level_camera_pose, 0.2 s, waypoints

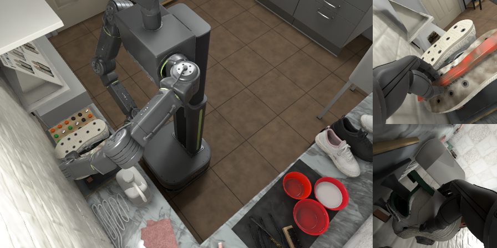R -339 1147 504, -78 -7 -62, 62 0 -79, 65, tips 13 -2 105, 18 73 105, 4 78 105, -10 79 102, -23 76 91. L -454 1080 412, 3 100 4, 62 1 -79, 14, tips 14 -26 105, 19 -51 105, 5 -53 105, -9 -36 47, -18 -35 43. Base. Camera 1271, 0 87 49, 100 0 0
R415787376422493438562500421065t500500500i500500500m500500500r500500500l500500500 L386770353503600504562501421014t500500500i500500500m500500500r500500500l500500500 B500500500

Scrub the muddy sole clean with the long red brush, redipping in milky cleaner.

R415787376422493438562500421049t499519500i500492500m500495500r500497500l500499500 L386767353504600503562500422000t501476491i498512495m499510496r501501500l501501501
